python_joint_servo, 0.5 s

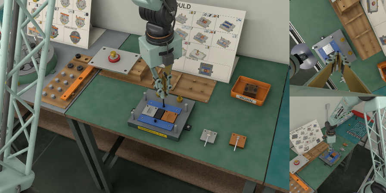R joints 11 27 122 0 32 118, 634 -121 905, -1 0 -100, 78 -63 0, 4. Torso joints 34. Base. Camera -55 -458 1672, 60 36 -72, 44 -90 -9
arm.servo_j([0.197, 0.471, 2.123, -0.004, 0.552, 2.054])
arm.gripper.move(0.004)
torso.move(0.034)
base.move(0.000, 0.000, 0.000)

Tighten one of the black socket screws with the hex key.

arm.servo_j([0.198, 0.471, 2.123, -0.002, 0.553, 1.996])
arm.gripper.move(0.000)
